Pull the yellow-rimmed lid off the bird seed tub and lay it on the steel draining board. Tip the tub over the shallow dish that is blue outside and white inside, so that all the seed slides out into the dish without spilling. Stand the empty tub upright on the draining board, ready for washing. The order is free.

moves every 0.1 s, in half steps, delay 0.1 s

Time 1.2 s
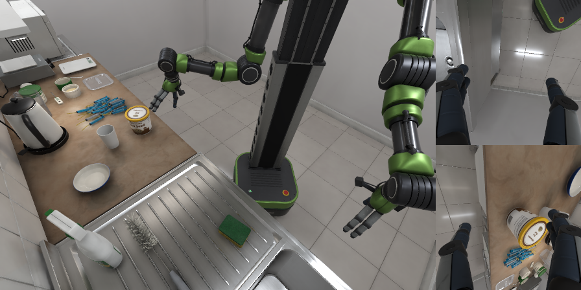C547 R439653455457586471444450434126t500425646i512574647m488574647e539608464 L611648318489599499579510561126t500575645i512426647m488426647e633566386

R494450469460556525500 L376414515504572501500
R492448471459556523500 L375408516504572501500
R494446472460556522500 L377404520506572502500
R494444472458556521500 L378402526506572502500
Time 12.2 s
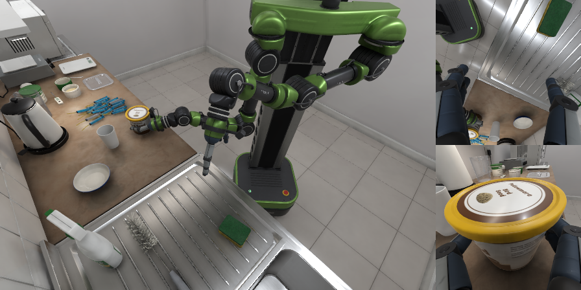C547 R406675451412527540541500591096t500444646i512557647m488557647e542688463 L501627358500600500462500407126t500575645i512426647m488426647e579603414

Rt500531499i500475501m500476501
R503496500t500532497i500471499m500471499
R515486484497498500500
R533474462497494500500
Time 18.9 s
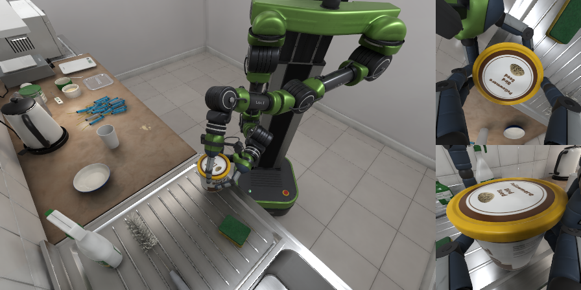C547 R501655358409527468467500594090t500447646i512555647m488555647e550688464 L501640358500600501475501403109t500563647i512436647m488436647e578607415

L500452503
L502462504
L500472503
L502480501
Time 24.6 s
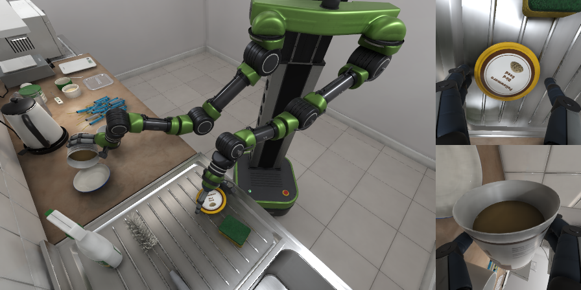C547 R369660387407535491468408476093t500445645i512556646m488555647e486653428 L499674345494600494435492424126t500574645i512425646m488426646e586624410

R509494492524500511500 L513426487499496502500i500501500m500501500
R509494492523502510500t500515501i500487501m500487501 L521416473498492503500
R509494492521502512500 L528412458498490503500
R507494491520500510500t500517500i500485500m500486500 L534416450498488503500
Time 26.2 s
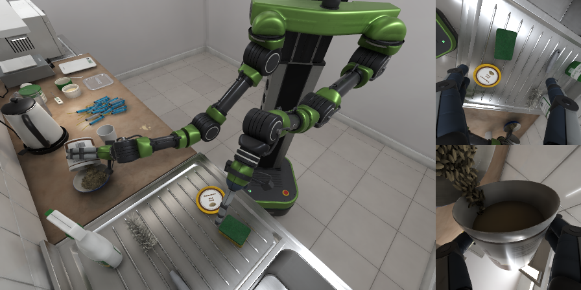C547 R372657380401513504488427432093t500445645i512556646m488555646e493653419 L514633321488598487450483415126t500575645i512426646m488426646e591610398

R510494487523500510500t500516501i500486501
R507496491515500507500t500514501i500488501m500488501 L505498504
Rt500512501i500489501m500489501
Rm500490501
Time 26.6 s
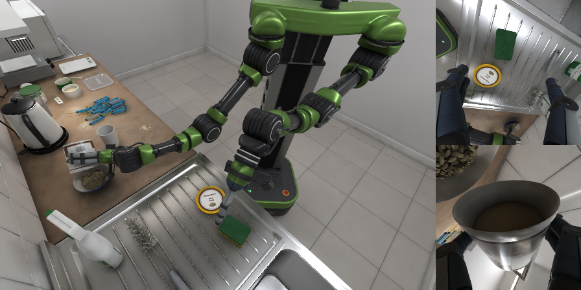C547 R373657378400507505492435424093t500445645i512556646m488555646e493652417 L514633321488598487450483415126t500575645i512426646m488426646e591610398

R503496502
Rt500514501i500488501m500488501
Rt500515501i500487501m500487501
Rt500516501i500486501
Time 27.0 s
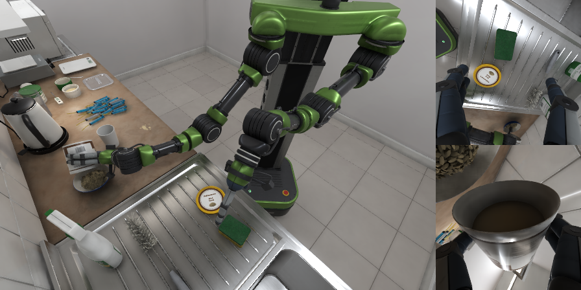C547 R373657377400506505492436424094t500445645i512556646m488556646e493652417 L514633321488598487450483415126t500575645i512426646m488426646e591610398

hold
R502496504
hold
R503496505
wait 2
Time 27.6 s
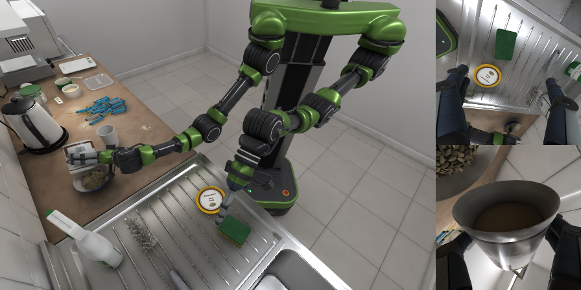C547 R373657378400506505492436424093t500445645i512556646m488556646e494653417 L514633321488598487450483415126t500575645i512426646m488426646e591610398

hold
R509490502490502497500
R518484499475504493500
R540478488456508491500
R564476474443510491500
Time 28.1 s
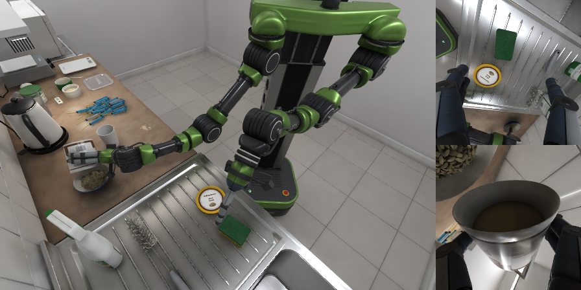C547 R375656378401509506489430429093t500445645i512556646m488556646e494653417 L514633321488598487450483415126t500575645i512426646m488426646e591610398

R582476460435512492500
R591478452429512493500
R595476450429512493500
R596478449429510493500
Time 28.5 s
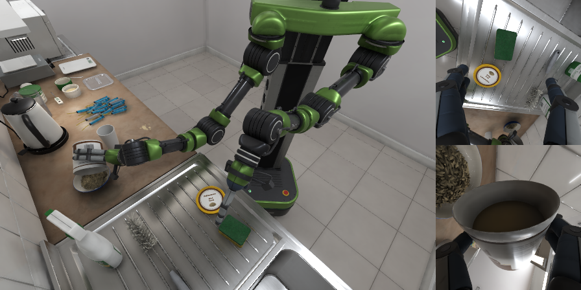C547 R387652371402516508482410459093t500445645i512556646m488556646e499657416 L514633321488598487450483415126t500575645i512426646m488426646e591610398

R598478450429510493500
R600480451428508491500
R602482451429508490500
R604486452429506490500
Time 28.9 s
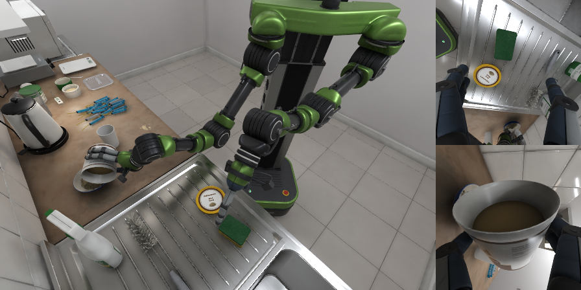C547 R403649363403523505477403499093t500445645i512556646m488556646e506661416 L514633321488598487450483415126t500575645i512426646m488426646e591610398

R607492452429506490500
R610500454429504490500
R611508455428504491500
R613516459428504491500
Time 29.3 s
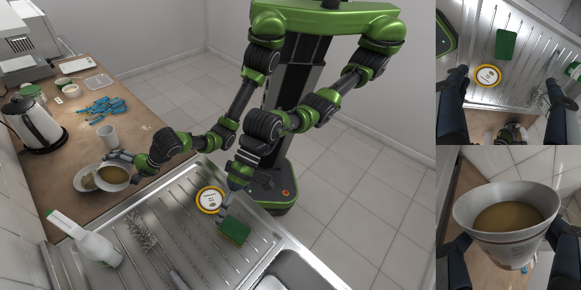C547 R420649354404529498472412538093t500445645i512556646m488556646e514668418 L514633321488598487450483415126t500575645i512426646m488426646e591610398

R612522461428504491500
R610524464428504491500
R606528469428504491500
R601528472429504490500
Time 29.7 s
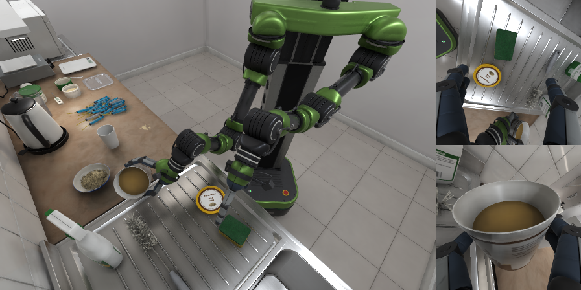C547 R438653347406531488470435570093t500445645i512556646m488556646e525676426 L514633321488598487450483415126t500575645i512426646m488426646e591610398

R595526476427502489500
R589526478429502487500
R583528482429500487500
R576530484433498488500
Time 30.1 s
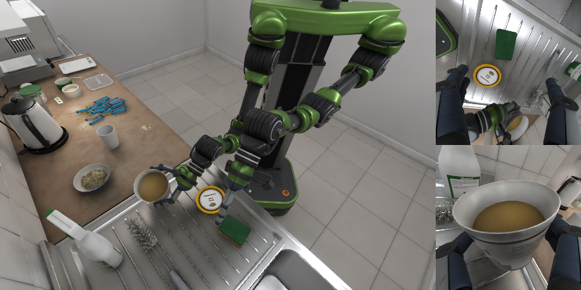C547 R453657343407530478469470590093t500445645i512556646m488556646e535683436 L514633321488598487450483415126t500575645i512426646m488426646e591609398

R559536490449498490500
R537540496467498494500
R518540499482498496500
R509536502
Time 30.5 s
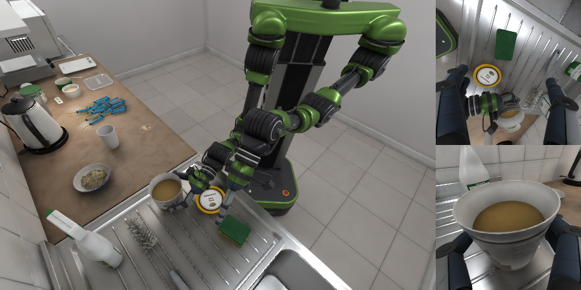C547 R462664340409528469467498594093t500445645i512556646m488556646e541686445 L514633321488598487450483415126t500575645i512426646m488426646e591609398

R504522501
hold
hold
R502504501500500500500
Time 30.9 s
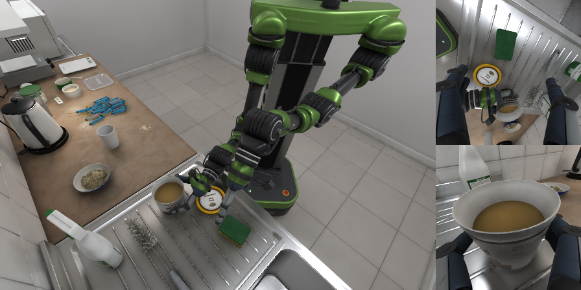C547 R463667340409527468467500594093t500445645i512556646m488556646e541686446 L514633321488598487450483415126t500575645i512426646m488426646e591609398

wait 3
R503502502t500508501i500493501m500493501
R503500505t500499500i500499500m500500501
R503498505t500499500i500501500m500501500
R503496505t500498500i500502500m500502500
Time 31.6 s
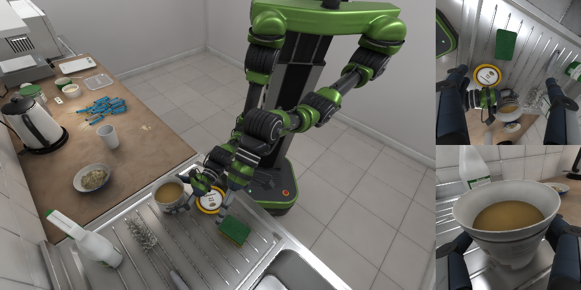C547 R463667340409527468466500594097t500443645i512557646m488557647e542686447 L514633321488598487450483415126t500575645i512426646m488426646e591609398

R503494502t500497500i500504500m500503500
R505492504t500492500i500507500m500507500
R518488506t500484500i500514500m500515500
R534484514t500486500i500513500
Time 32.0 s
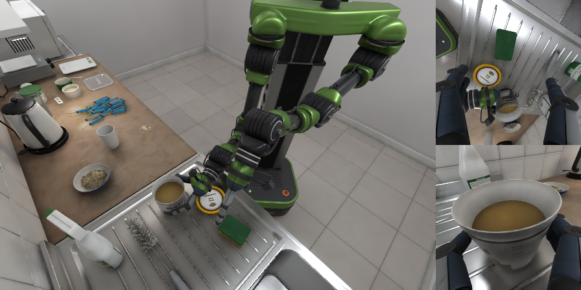C547 R463666341409528468467500594109t500437645i512563646m488563647e542686447 L514633321488598487450483415126t500575645i512426646m488426646e591609398

R557476522
R575468528
R586462532
R589456532
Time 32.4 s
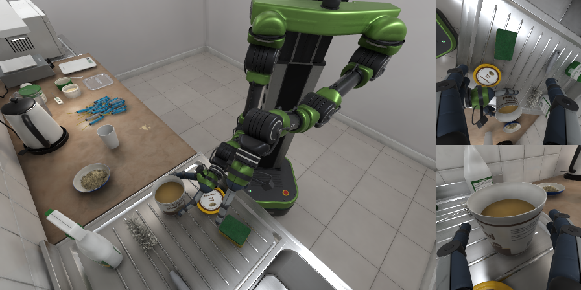C547 R472663344409527468466500594126t500425645i512574646m488574646e545687451 L514633321488598487450483415126t500575645i512426646m488426646e591609398

R589452532
R583448530
R570454527
R552462521
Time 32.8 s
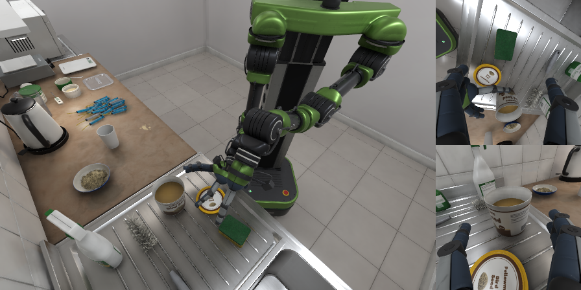C547 R486656349409528468466500594126t500425645i512574646m488574646e548688454 L514633321488598487450483415126t500575645i512426646m488426646e591609398

R533476513
hold
hold
hold
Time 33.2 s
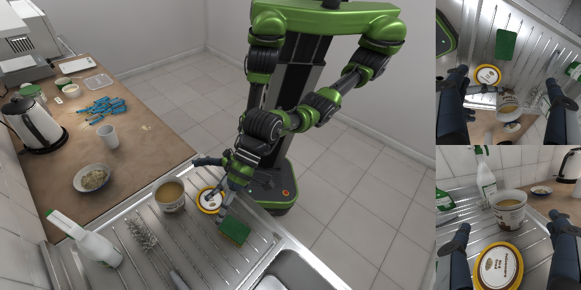C547 R491652351409528468467500594126t500425645i512574646m488574646e548688454 L514633321488598487450483415126t500575645i512426646m488426646e591609398

hold
hold
hold
R502498501
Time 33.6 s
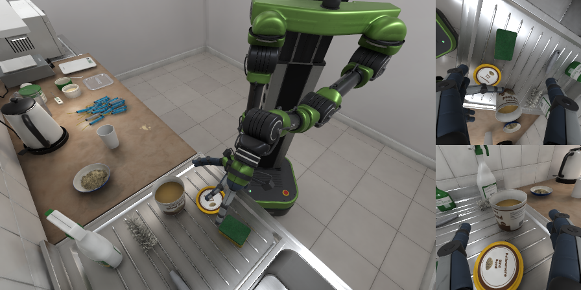C547 R491652351409528468467500594126t500425645i512574646m488574646e548688454 L514633321488598487450483415126t500575645i512426646m488426646e591609398

hold
hold
R502498501
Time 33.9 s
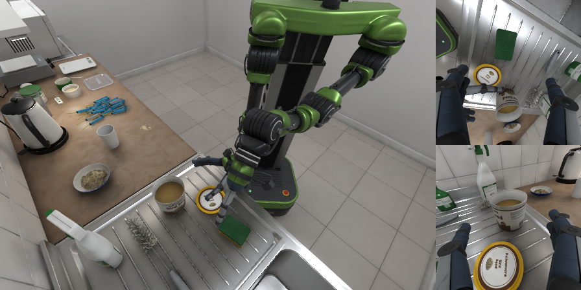C547 R491652351409528468467500594126t500425645i512574646m488574646e548688454 L514633321488598487450483415126t500575645i512426646m488426646e591609398

done
